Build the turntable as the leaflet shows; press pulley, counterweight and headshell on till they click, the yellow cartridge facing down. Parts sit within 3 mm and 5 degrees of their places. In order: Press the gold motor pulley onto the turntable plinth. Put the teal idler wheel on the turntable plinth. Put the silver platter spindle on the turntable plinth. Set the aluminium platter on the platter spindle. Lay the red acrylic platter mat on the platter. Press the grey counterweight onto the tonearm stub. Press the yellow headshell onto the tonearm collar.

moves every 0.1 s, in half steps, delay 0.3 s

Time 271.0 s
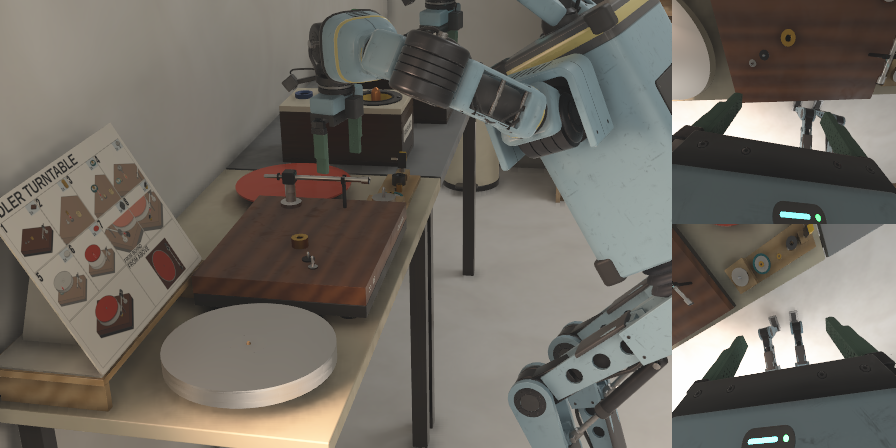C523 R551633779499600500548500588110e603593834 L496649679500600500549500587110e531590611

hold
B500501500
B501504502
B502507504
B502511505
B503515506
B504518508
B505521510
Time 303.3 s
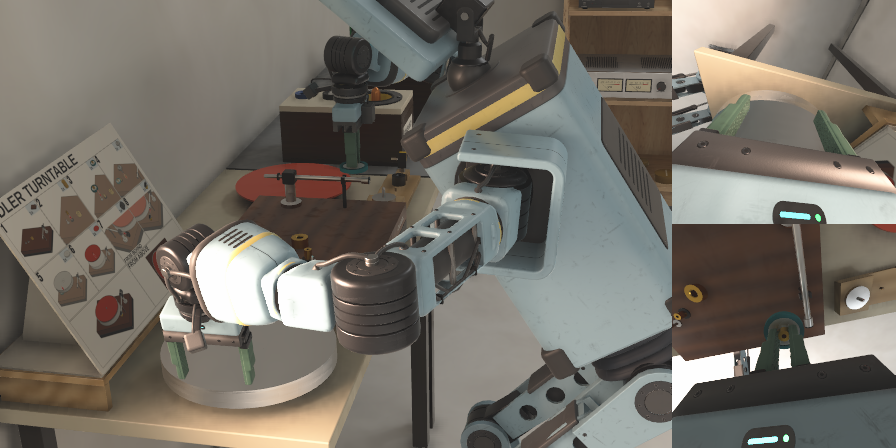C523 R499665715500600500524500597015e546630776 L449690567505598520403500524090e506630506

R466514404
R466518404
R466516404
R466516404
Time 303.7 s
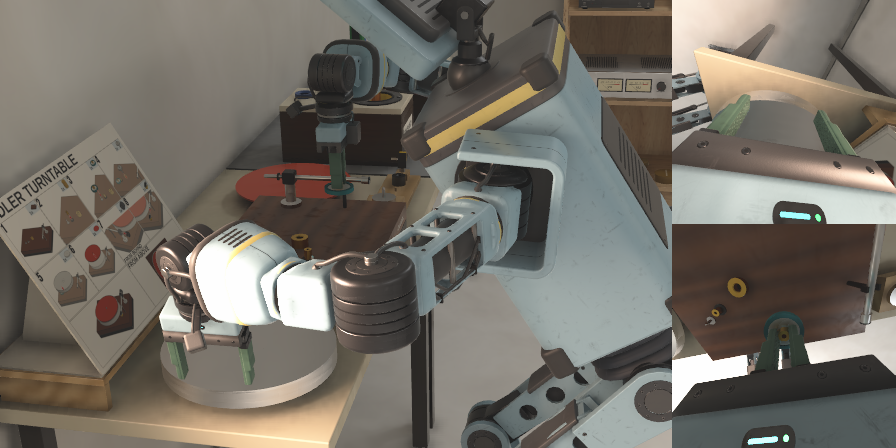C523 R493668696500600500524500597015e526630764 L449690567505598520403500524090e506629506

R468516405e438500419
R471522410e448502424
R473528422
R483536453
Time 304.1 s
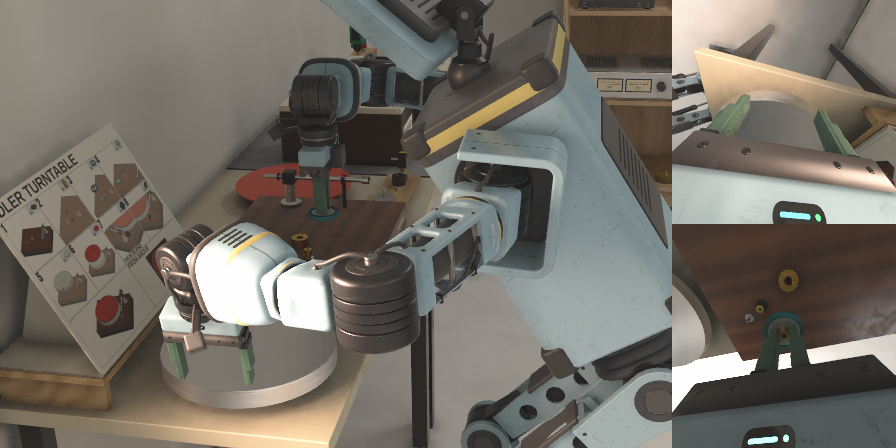C523 R486672674501600500524500597015e510631747 L449690567505598520403500524090e506630506

R493536481
R499522496
R500508500
hold
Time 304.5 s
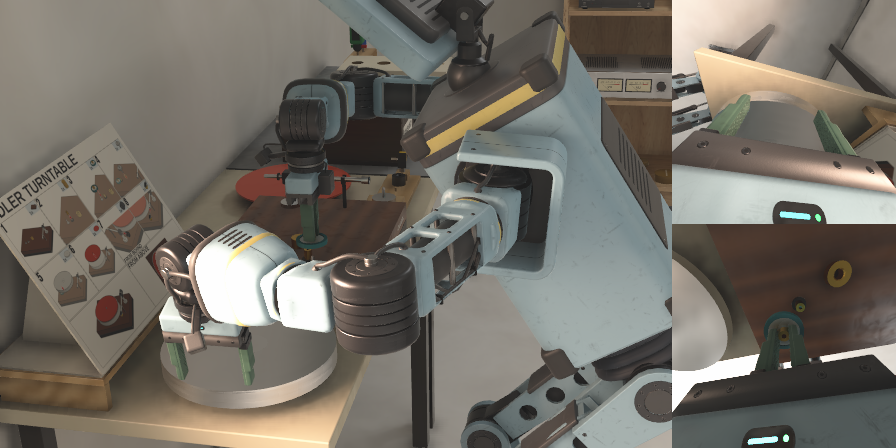C523 R482679663500600500524500597015e504635737 L449690567505598520403500524090e506630506

hold
R501502502503498501500
R501506502
R502512499
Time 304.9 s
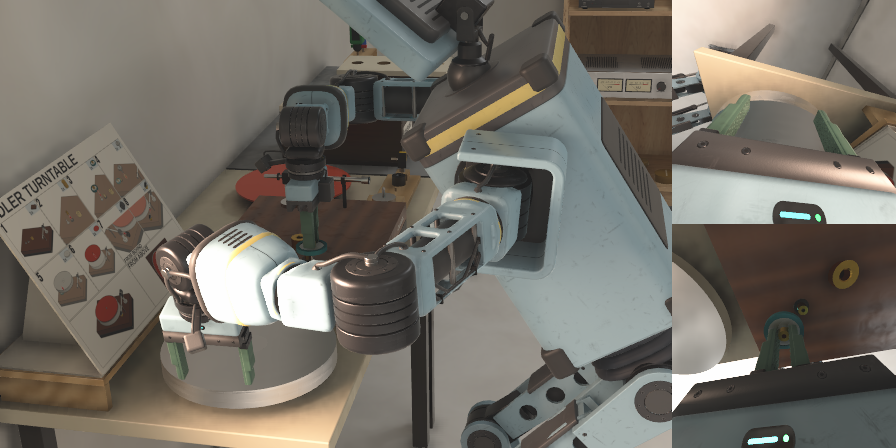C523 R482680663500600499524500597015e504635737 L449690567505598520403500524090e506630506

R502518499
R500524500
R500528500
R500524500
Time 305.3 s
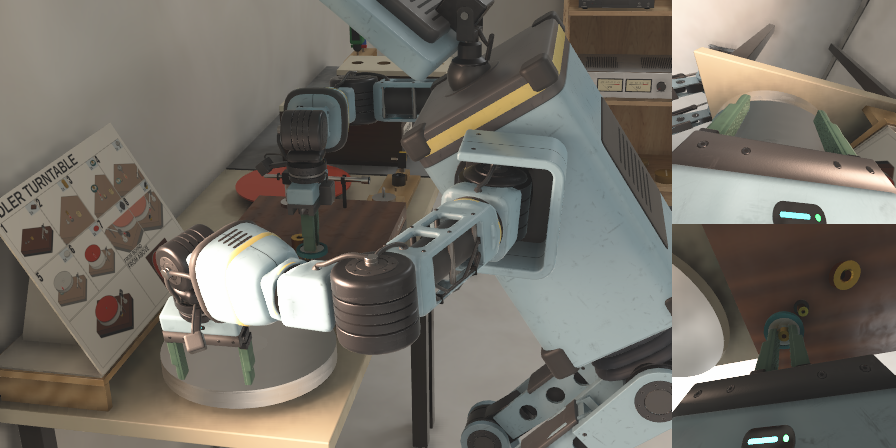C523 R482683663500600501523499597015e504637736 L449690567505598520403500524090e506630506

R500518500
hold
hold
R500502500500500500519
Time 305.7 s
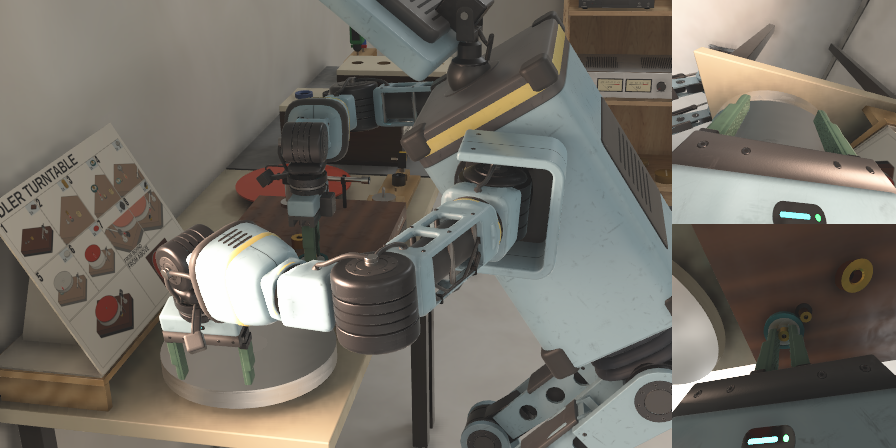C523 R482688663500600501523499597015e505640736 L449690567505598520403500524090e506630506

hold
hold
hold
R500498500
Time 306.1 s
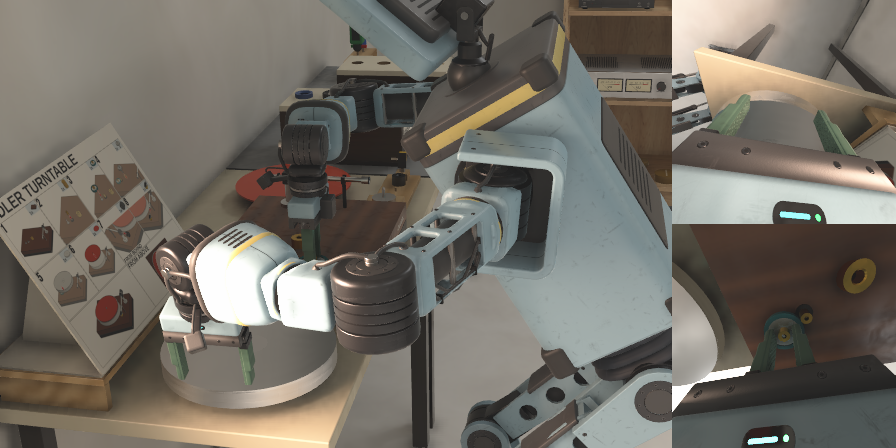C523 R482688663500600501523500597034e505640737 L449690567505598520403500524090e506630506

R500480500
R502462506
R512454530
R522456560e529472555
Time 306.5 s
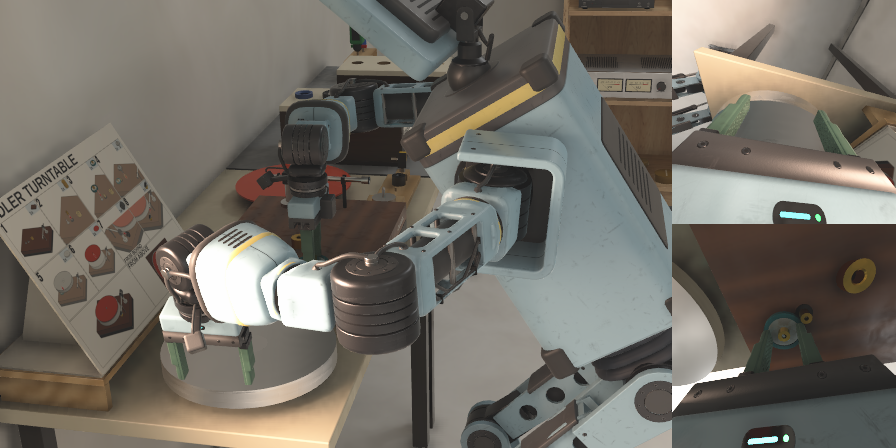C523 R482686663500600501523500597034e505639737 L449690567505598520403500524090e506630506

R529466583e545478575
R533474594e559488582
R534478596e567490581
R536478595e574486578
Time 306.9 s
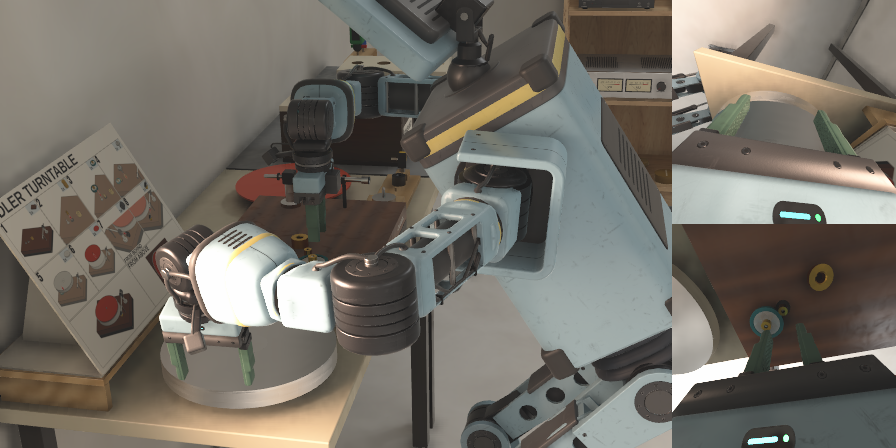C523 R486677675499600500523500597034e511634747 L449690567505598520403500524090e506630506

R536480595
R534478596
R534480596
R534480596
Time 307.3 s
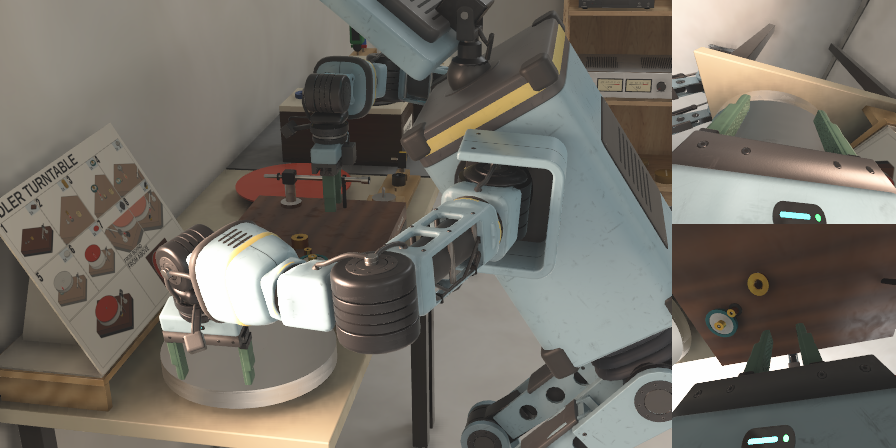C523 R494673696499600500523500597034e527631765 L449690567505598520403500524090e506629506

R535484598
R537488597
R537494597
R535498598
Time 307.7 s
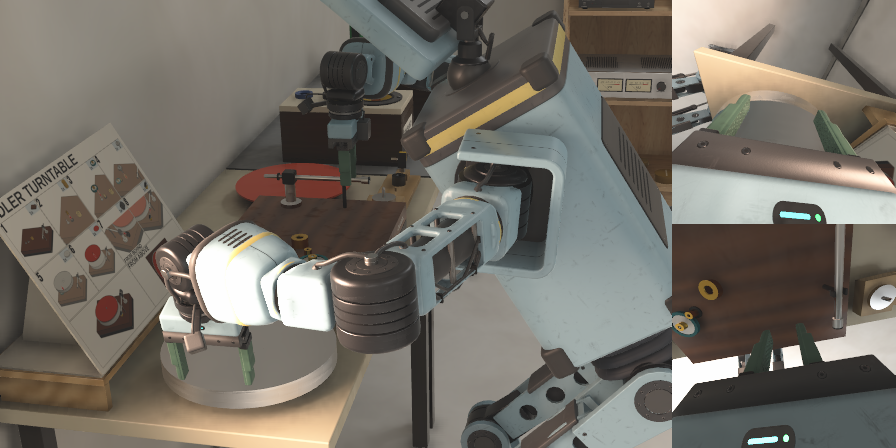C523 R501668718499600500523500597034e548630777 L449690567505598520403500524090e506629506

R534508596499502498500
R533518594499502498497
R535532592
R532544586
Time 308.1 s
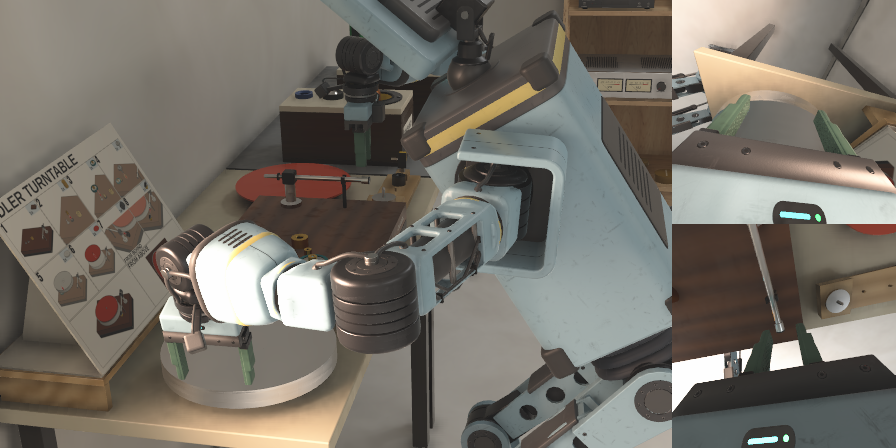C523 R510669742500600500523500597034e571630783 L449690567505598520403500524090e506629506

R527558573
R521566558
R513560533
R505544513
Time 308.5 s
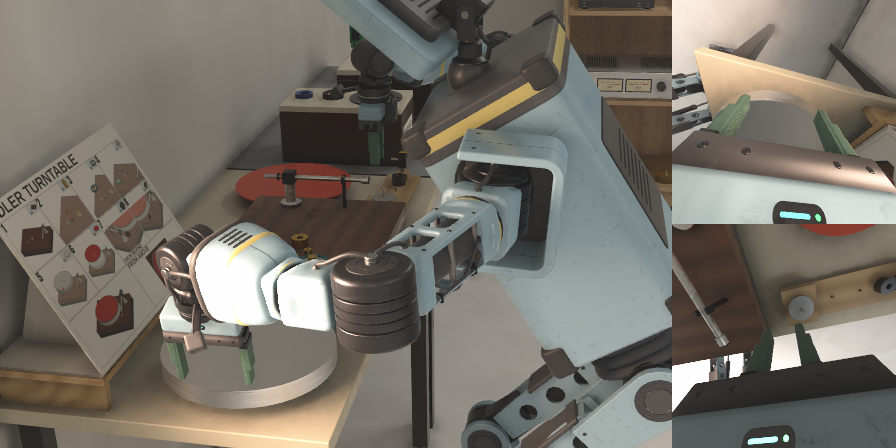C523 R516678758500600500523500597031e589630783 L449690567505598520403500524090e506629506

R501524502
hold
hold
hold
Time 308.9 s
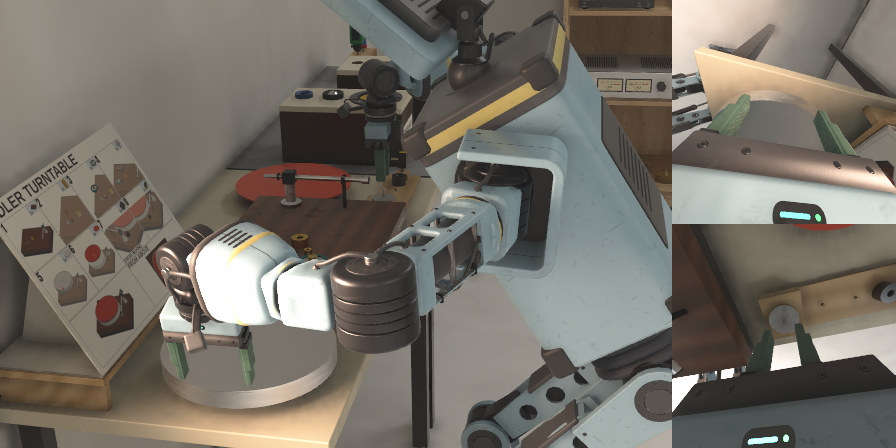C523 R518688763500600500523500597031e592630782 L449690567505598520403500524090e506629506

R500510500
R500520500
R500528500
R500530500
R500532500
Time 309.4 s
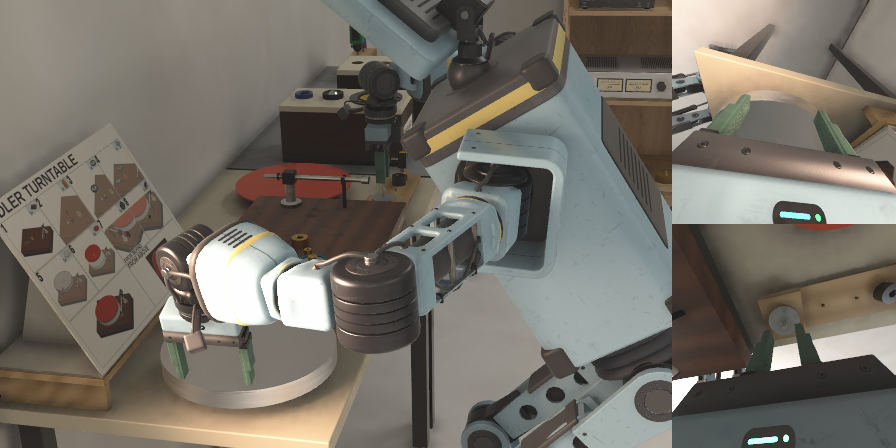C523 R518689763500600500523500597031e592630782 L449690567505598520403500524090e506629506

R500528500
R500516500
R500506500
hold
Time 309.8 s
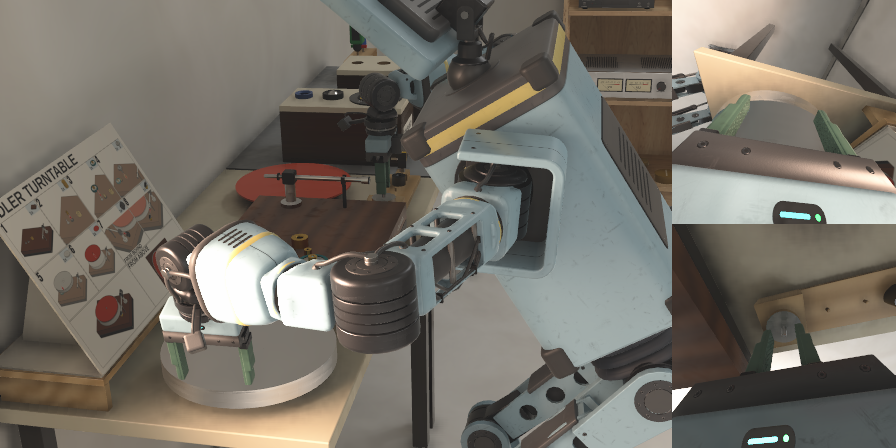C523 R518696763500600500524500597031e592631782 L449690567505598520403500524090e506629506

R500500500500500500469
hold
hold
hold
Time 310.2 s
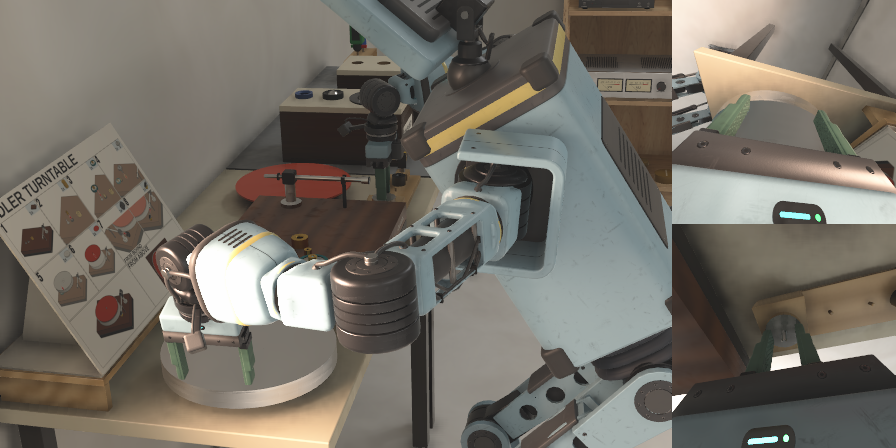C523 R518697763500600500524500597021e592631782 L449690567505598520403500524090e506629506

hold
hold
R500480500
R500460500
R498442501
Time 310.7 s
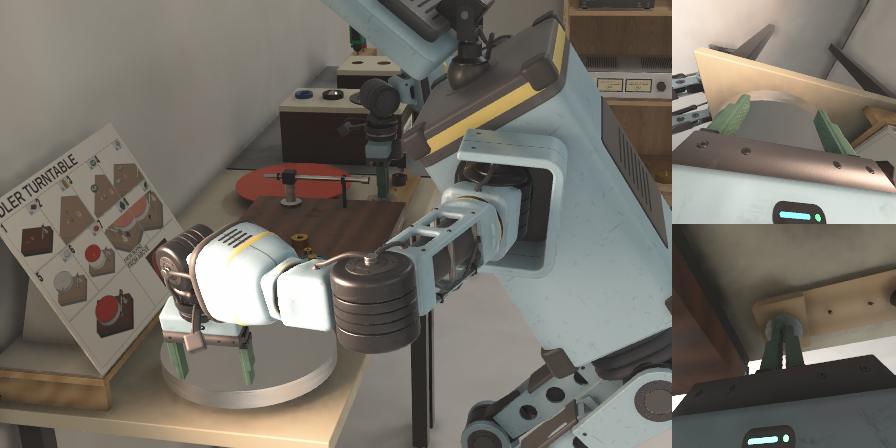C523 R518697763500600500524500597006e592631782 L449690567505598520403500524090e506629506

R497430497
R490424487
R483422473
R475422458
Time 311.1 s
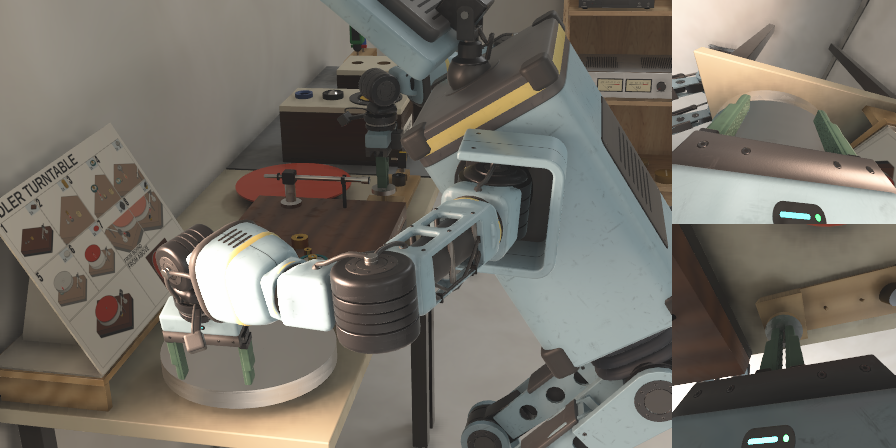C523 R517688763500600500524500597006e592630782 L449690567505598520403500524090e506629506

R471422449e439494505 Le499500498
R466424442e429488505
R463430439e423484501
R460446432e413488494
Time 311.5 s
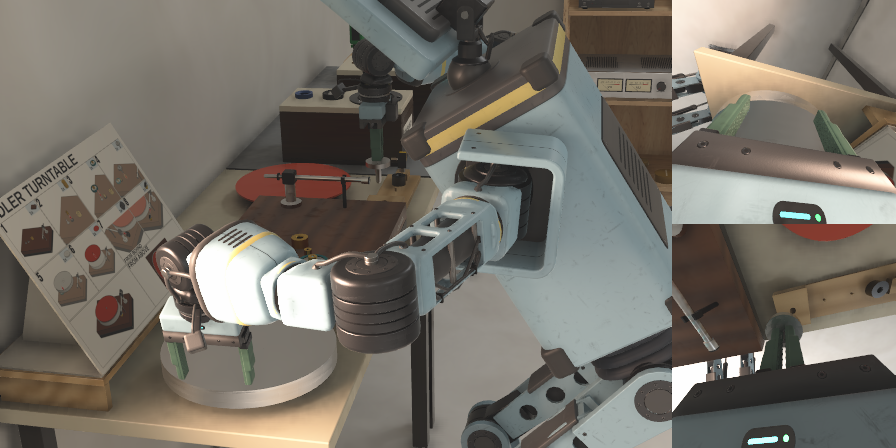C523 R513671756500600500524500597006e582630783 L449690567505598520403500524090e506629506

R458460426e412490490
R461478434
R466490442
R465498441
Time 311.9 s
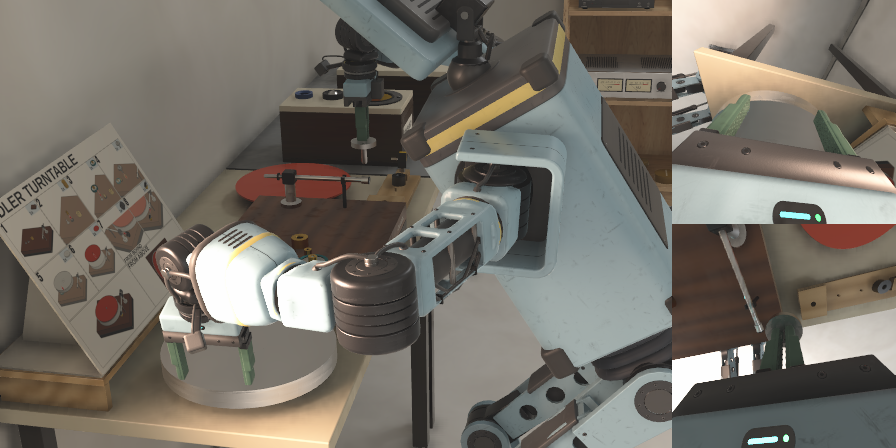C523 R505657741500600500523500597006e564627782 L449689567505598520403500524090e506630506

R462504431e429486474
R456510423e427476469
R452512418e422484462
R451518416e420498457
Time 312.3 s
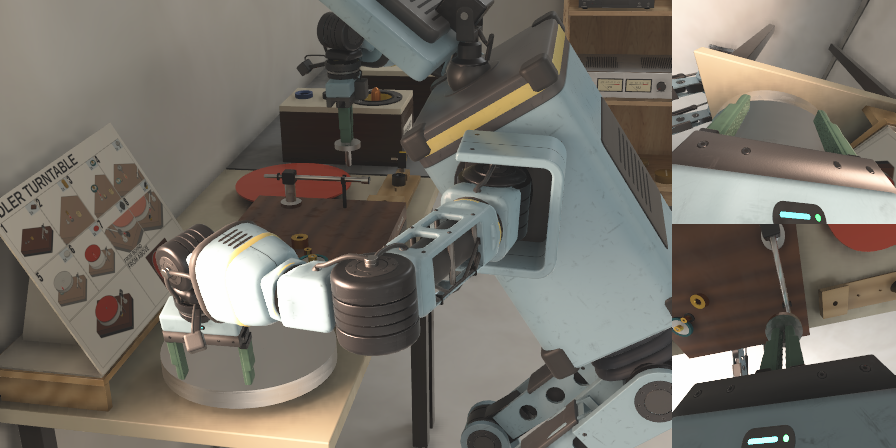C523 R496655725500600500524500597006e548625777 L449689567505598520403500524090e506630506

R451524416e419504448
R451524416e424502444
R453526415e429504442
R456530423
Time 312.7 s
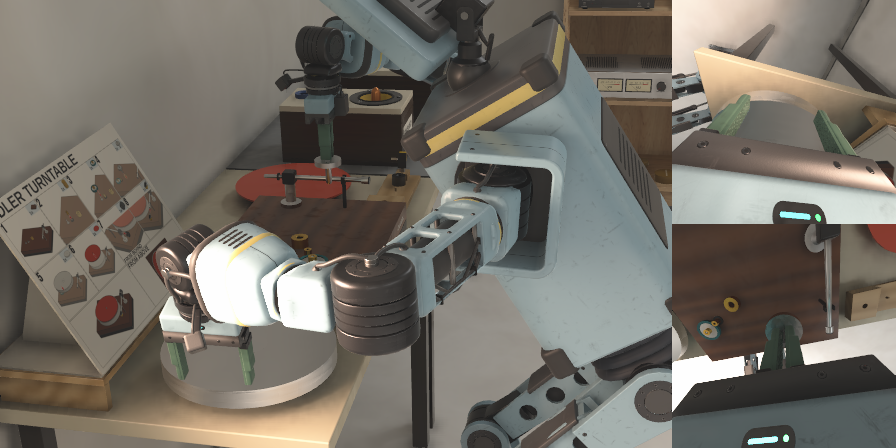C523 R487659709501600500523500597006e530623767 L449689567505598520403500524090e506630506

R463538435
R478538461
R492536486
R499522498
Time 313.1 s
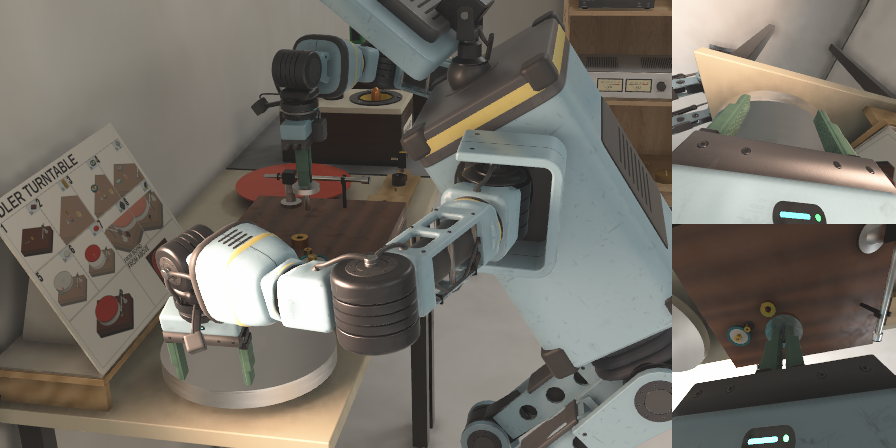C523 R477665691501600500523500597006e516625754 L449690567505598520403500524090e506630506

hold
hold
hold
hold
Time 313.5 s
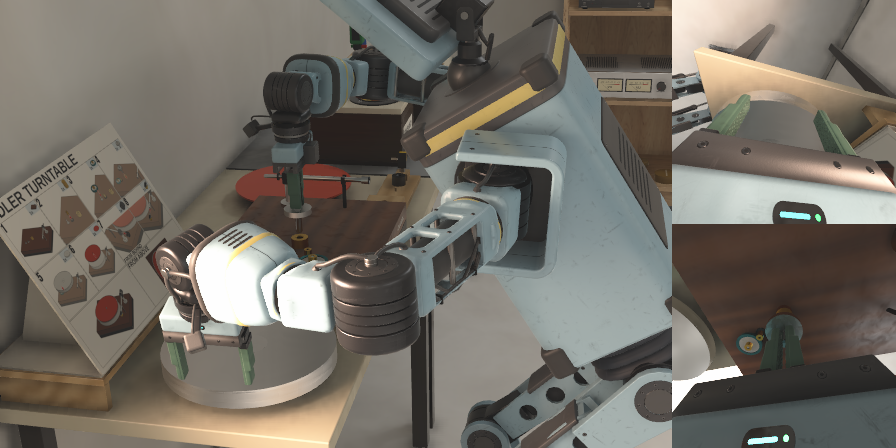C523 R475672688500600500524500597006e515628753 L449690567505598520403500524090e506630506

hold
R501498502
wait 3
R500504500
R499508498
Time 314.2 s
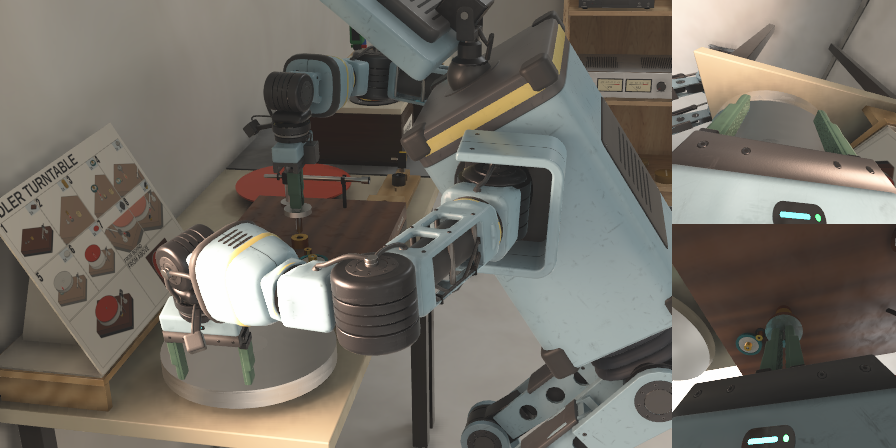C523 R475671688500600500523500597006e515628753 L449690567505598520403500524090e506630506

R500514500
R500518500
R500524500
R500530500
R502534499
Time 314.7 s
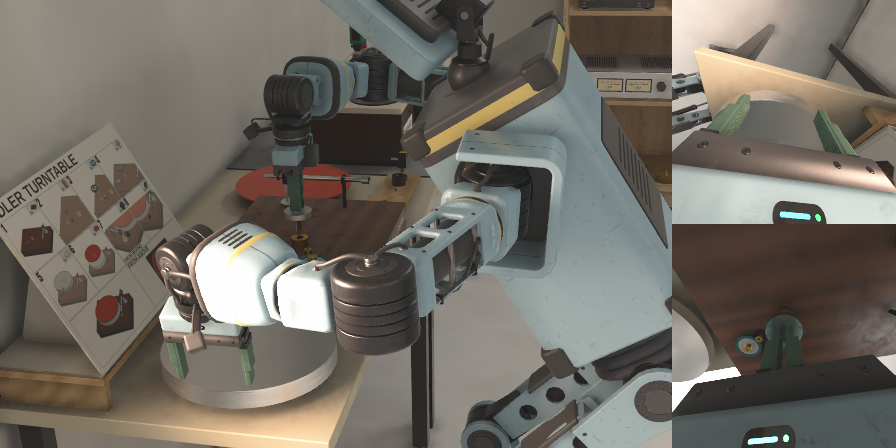C523 R475675688500600500523500597006e515630753 L449690567505598520403500524090e506630506

R500532500
R500526500
R500518500e500500500
R500508500e500496500
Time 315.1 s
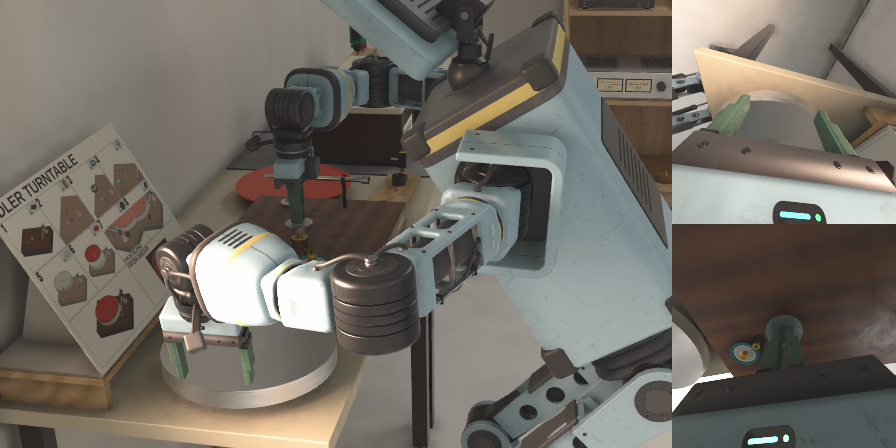C523 R475681688500600500524500597006e516634754 L449690567505598520403500524090e506630506

R500502500
hold
hold
R500504500501500502524
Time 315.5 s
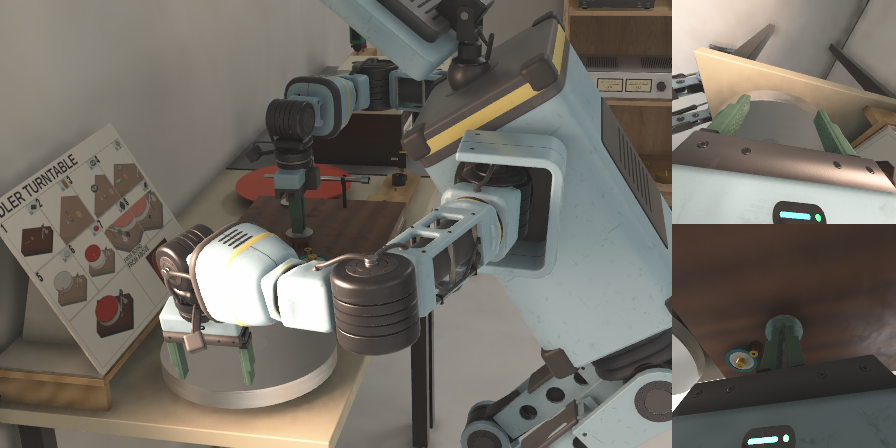C523 R475684688500600500523500597006e516634754 L449689567505598520403500524090e506630506

hold
hold
hold
hold
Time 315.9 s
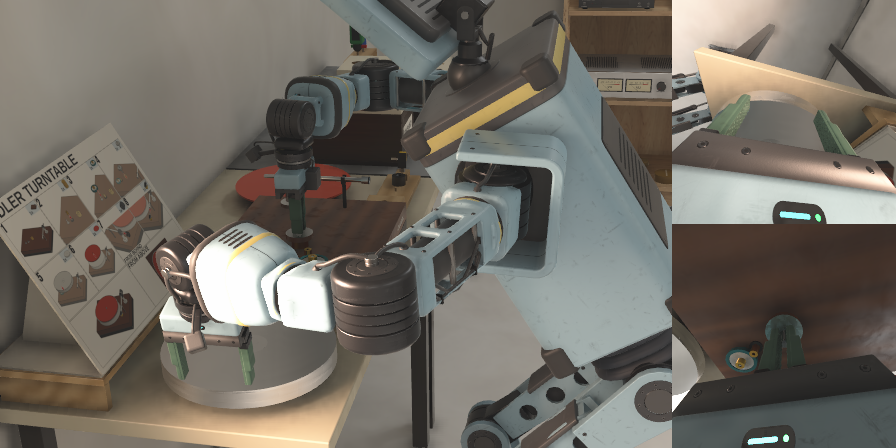C523 R475684688500600500524500597023e516634754 L449690567505598520403500524090e506630506

hold
R500488500
R500470500
R499454496500496500503
R497448488500488500500
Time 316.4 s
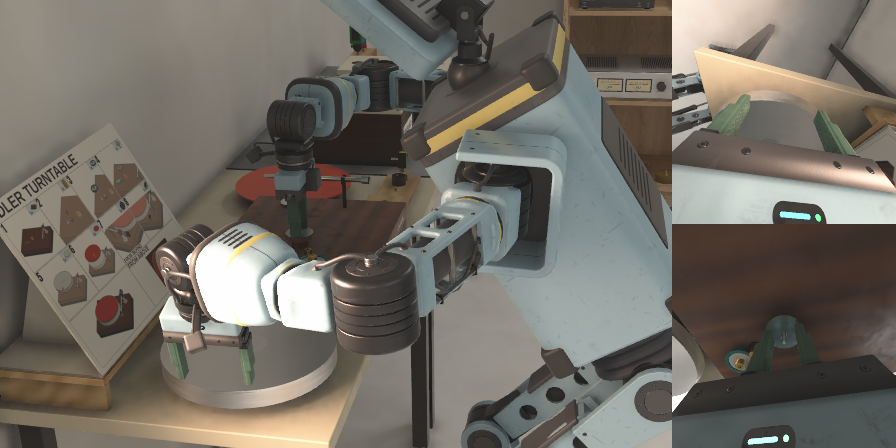C523 R475684688499600500524500597030e516634754 L449690567505598520403500524090e506630506

R496460480499480503505
R493482473497470503500
R493498466497464503505
R492504464497464503500
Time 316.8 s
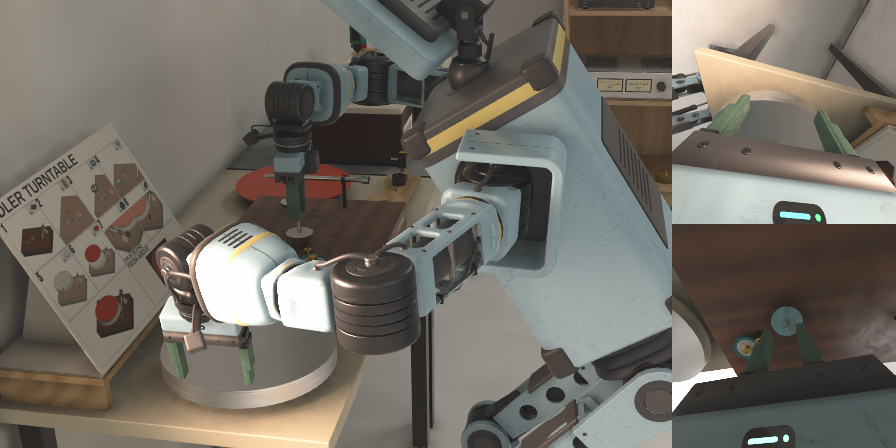C523 R475674686499600500515501599038e514629752 L449690567505598520403500524090e506630506

R492504464498464505505
R492502464496464506500e486498480
R492504464496464506506e489498483
R493502466498464505500
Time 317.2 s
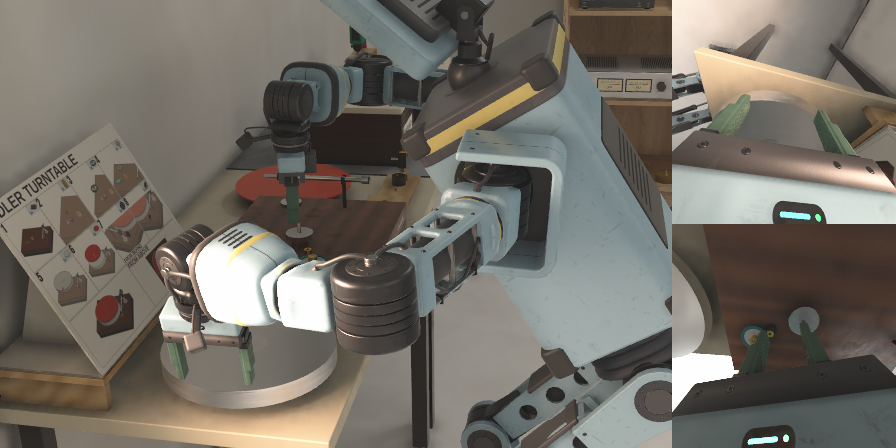C523 R473674678496600497488502599048e511630748 L449690567505598520403500524090e506630506

R492502464497464503505
R492506464497464503500
R494504464496464506505
R495502465496464506500
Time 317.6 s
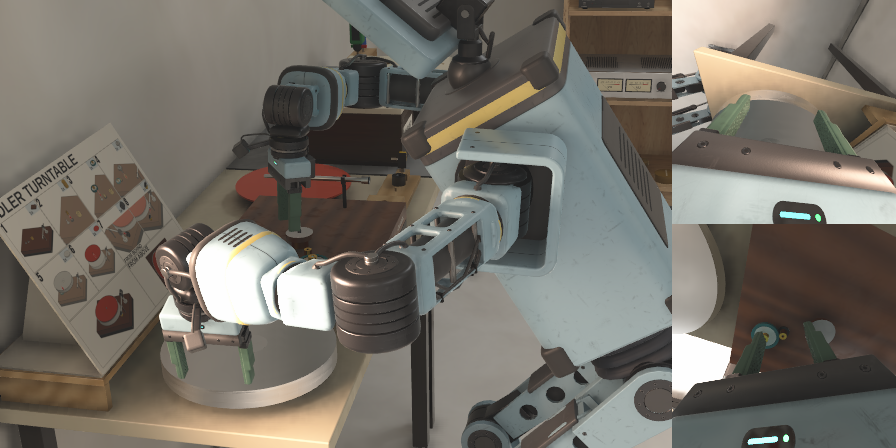C523 R471674670494600493461504592059e508630743 L449690567505598520403500524090e506629506

R493502466497464503506
R492502464497464503500
R494504464496464506505
R494504464496464506500
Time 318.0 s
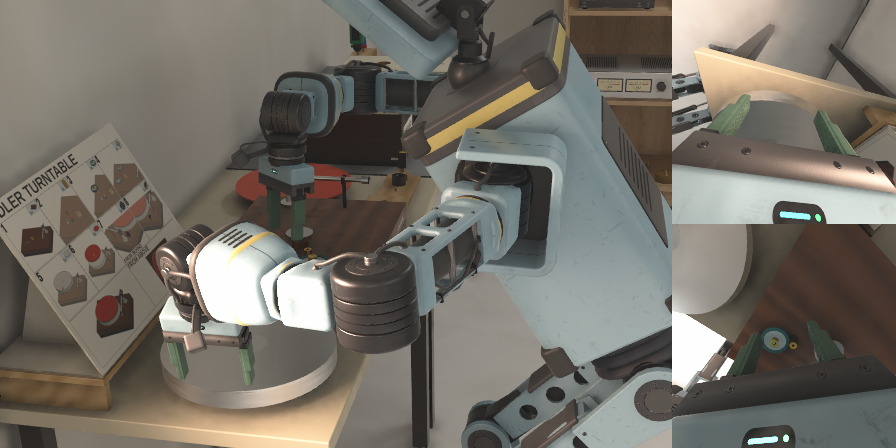C523 R470675662493599489437504577070e505632738 L449690567505598520403500524090e506629506

R495502465497464503505
R495502465497466503500e488498477
R494506464498466505506e488500477
R493512462498464505500e490506474
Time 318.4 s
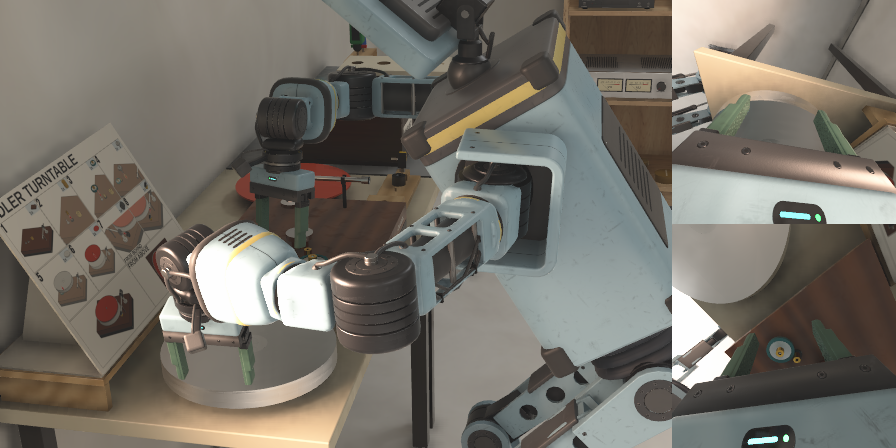C523 R469676654493599485417503556080e503633733 L449690567505598520403500524090e506629506

R491524461498466505504
R492544458497470503500
R495556465496480501500
R496548478499492503500
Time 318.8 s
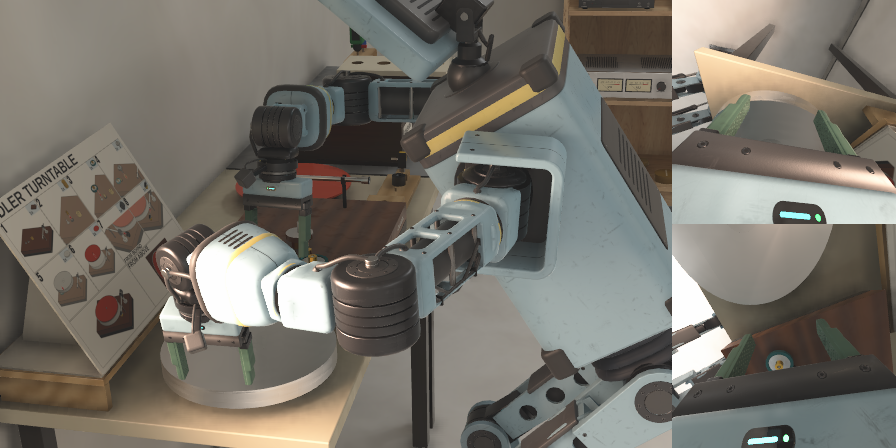C523 R467679646494598482405501533090e500634727 L449689567505598520403500524090e506630506

R497532488
R500514496500500500500
hold
hold
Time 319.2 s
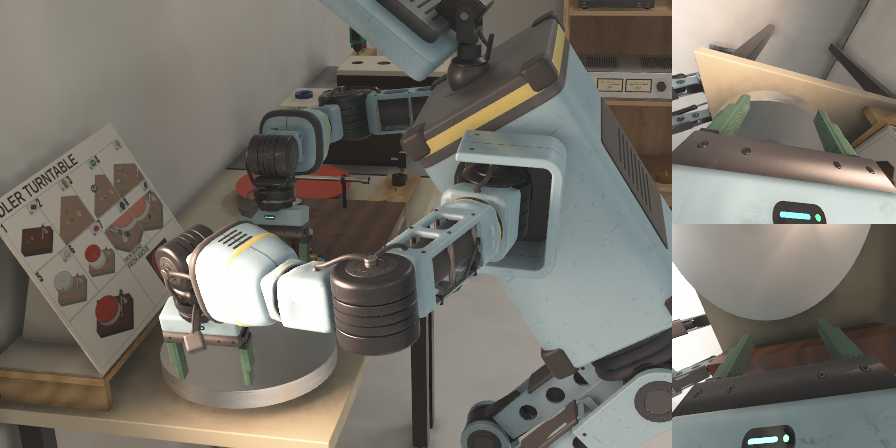C523 R466689640495598480403500524090e499640722 L449690567505598520403500524090e506630506

R498514501498500501500 L500516500
R497528499 L500530500
R497536499 L501538502499498498500
R499538498 L499540503
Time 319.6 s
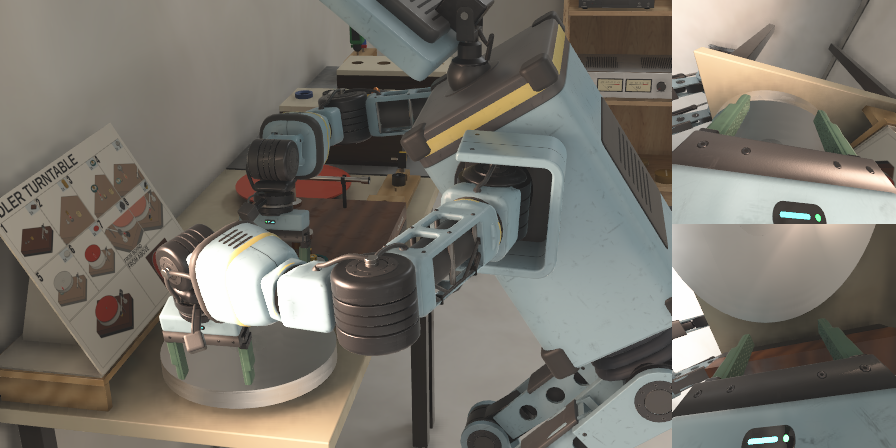C523 R466690640495598480403500523090e500641722 L449691567505598520403500524090e506630506

R500538500 L501542502
R502538499e503516497 L501540502
R499534498e501508497 L501536502
R499528496e500510496 L501530502
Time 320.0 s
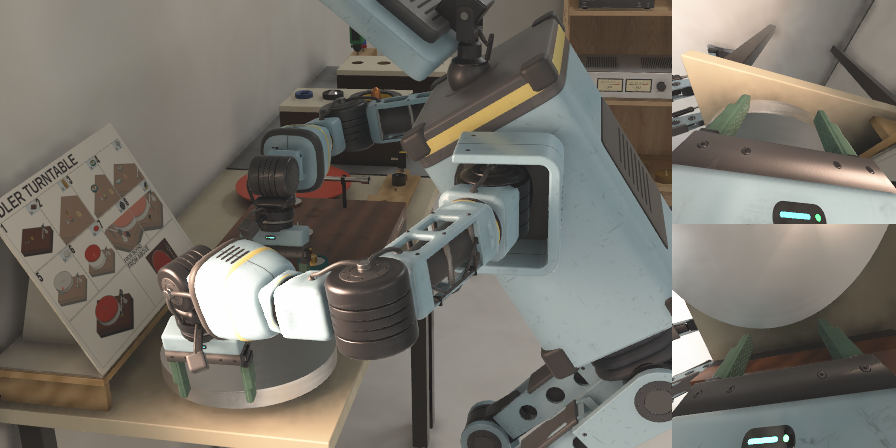C523 R466698640495598479403500523090e500646722 L449700568505598520403501523090e505632507

R498516490 L501518508
R497504486 L501504514
R496500484 L505500517
R496500484 L504500516
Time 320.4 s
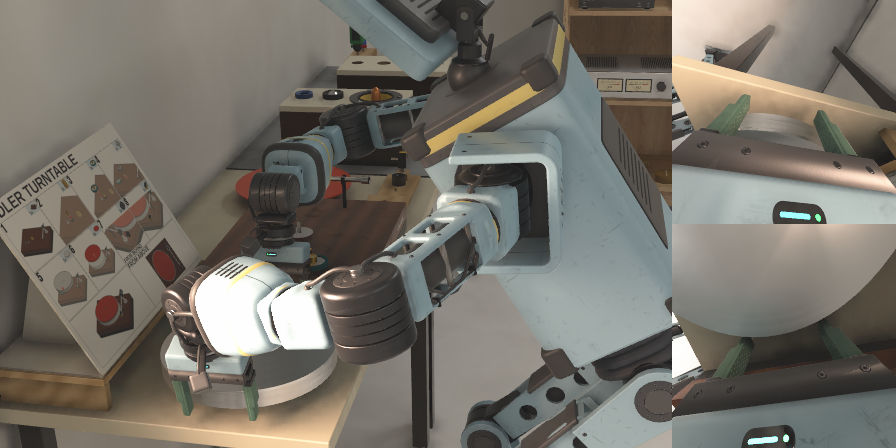C523 R466704639495598479403500523090e500648721 L450706569505598520403501523090e504634507

R498500484 L503500514
hold
hold
R498484484 L501484514
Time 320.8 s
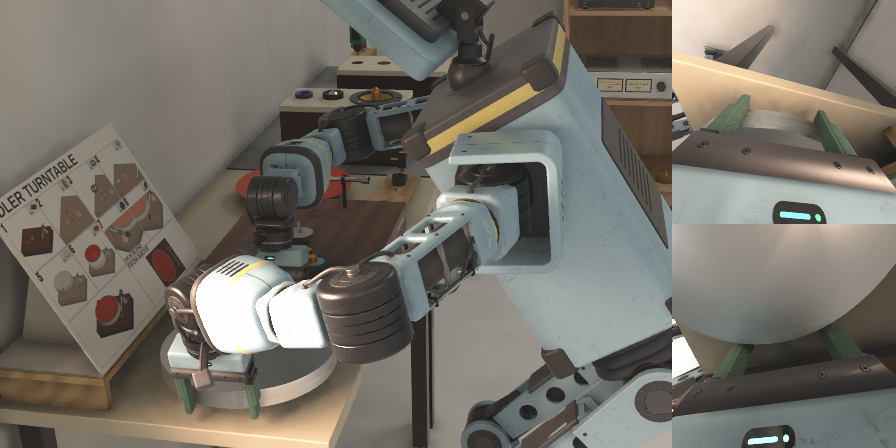C523 R465705638496598481403500523090e500648718 L450706570505598519403501523090e503634508

R498464484 L501464514e498484501
R498438484 L504440516
R498420484 L504424516
R499414487 L506418519
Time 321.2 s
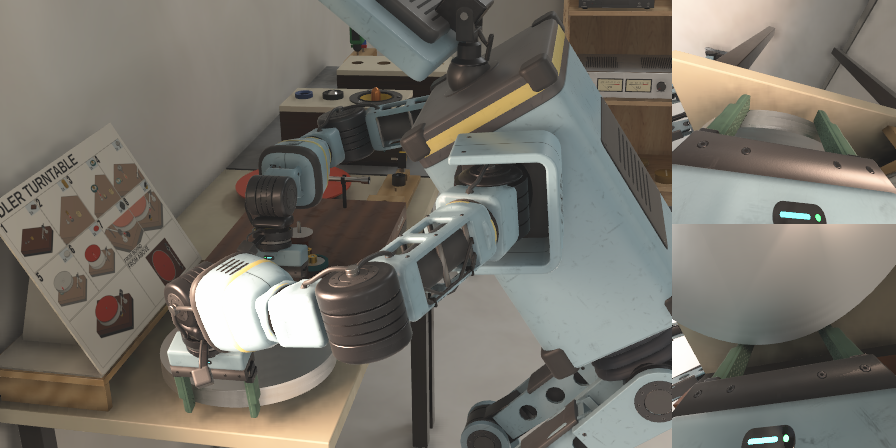C523 R465702638496598482403501523091e499647718 L450703570505598518403501523090e503633508

R499412492 L505416524506500500500
R506416509493504503500e503460523 L508420542506502500500
R512426530e508460542 L511428565506504500500
R517448553492506501500 L514448589506504500500
